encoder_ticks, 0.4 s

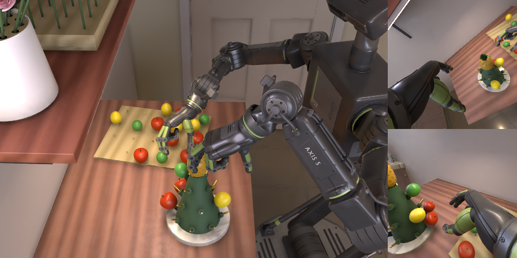R joints 62 41 -65 110 43 -48 77, 536 -22 134, 11 63 -77, 98 8 19, 56, tips 15 11 124, 24 82 126, 6 82 125, -10 41 63, -22 40 57. L joints 102 57 -57 99 87 -99 26, 471 280 362, 0 0 -100, -96 26 0, 96, tips 15 11 123, 24 -105 124, 6 -105 125, -10 -40 66, -21 -39 60. Torso joints 405. Base. Camera 623 878 1015, -11 -74 -66, -99 17 -2
2750,2510,1307,3302,2542,1504,2920,56,15,11,124,24,82,126,6,82,125,-10,41,63,-22,40,57,3209,2700,1401,3180,3033,924,2346,96,15,11,123,24,-105,124,6,-105,125,-10,-40,66,-21,-39,60,405,0,0,2048

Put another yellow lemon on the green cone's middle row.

2770,2549,1300,3222,2534,1464,2860,56,15,11,124,24,82,126,6,83,125,-10,40,66,-22,40,59,3209,2700,1401,3179,3033,923,2346,96,15,12,123,24,-106,124,6,-105,125,-10,-40,66,-21,-39,60,405,0,0,2048
